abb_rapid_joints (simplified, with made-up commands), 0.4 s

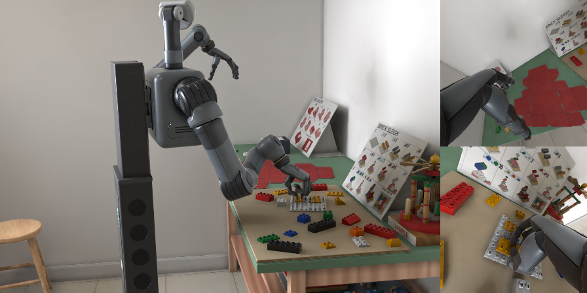R joints 18 14 -55 99 -15 -98 89, 492 -41 31, 0 -1 -100, 84 -55 0, 1, tips 18 33 107, 25 58 109, 6 44 75, -13 40 67. L joints -28 73 70 126 93 -96 15, 363 486 447, 0 0 -100, -100 0 0, 96, tips 17 13 122, 29 -106 123, 6 -107 125, -18 -107 121. Torso joints 680. Base. Camera -284 -1769 629, 26 94 -21, 96 -27 -3
T_ROB_R: MoveAbsJ [17.6,14.0,-54.8,99.2,-15.2,-98.0,89.1], v10, fine, tool0;
T_ROB_R: g_MoveTo 1.5;
T_ROB_R: Set_thumb [17.6,32.8,107.3];
T_ROB_R: Set_index [24.9,57.7,108.9];
T_ROB_R: Set_middle [5.6,43.7,75.0];
T_ROB_R: Set_ring [-13.1,40.2,66.8];
T_ROB_L: MoveAbsJ [-28.5,72.8,70.2,125.7,93.1,-96.3,15.1], v10, fine, tool0;
T_ROB_L: g_MoveTo 96.0;
T_ROB_L: Set_thumb [16.9,12.7,121.9];
T_ROB_L: Set_index [29.1,-106.0,123.5];
T_ROB_L: Set_middle [5.6,-107.0,124.6];
T_ROB_L: Set_ring [-18.0,-107.0,121.0];
Set_torso [680.4];
Set_base [0.0,0.0,0.0];

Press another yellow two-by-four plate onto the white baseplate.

T_ROB_R: MoveAbsJ [17.1,13.9,-55.3,97.0,-15.6,-95.7,90.2], v30, fine, tool0;
T_ROB_R: g_MoveTo 0.0;
T_ROB_R: Set_thumb [17.6,35.0,106.9];
T_ROB_R: Set_index [24.8,58.2,108.6];
T_ROB_R: Set_middle [5.6,43.8,75.3];
T_ROB_R: Set_ring [-13.1,40.2,67.1];
T_ROB_L: MoveAbsJ [-28.5,73.1,69.9,125.5,93.0,-96.1,15.2], v10, fine, tool0;
